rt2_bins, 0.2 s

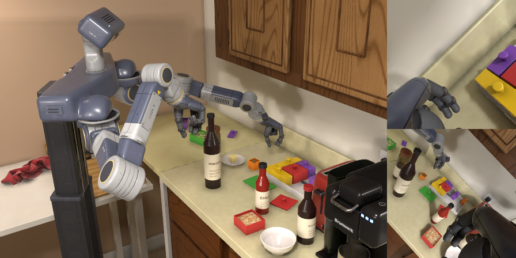R 349 -179 416, 0 0 -100, 69 72 0, 22, tips 15 29 124, 24 65 125, 6 66 125, -10 40 66, -21 39 59. L 671 393 103, 0 -1 -100, -93 -37 0, 22, tips 15 -28 125, 24 -65 126, 6 -65 125, -10 -40 65, -21 -39 59. Base. Camera 463 -1465 971, -7 92 -39, 100 6 -5

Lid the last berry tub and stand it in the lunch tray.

0 128 128 128 128 128 128 197 128 128 128 128 128 128 128 128 128 128 128 128 128 128 128 111 159 125 129 129 149 196 128 128 128 128 128 128 128 128 128 128 128 129 128 128 128 128 128 128
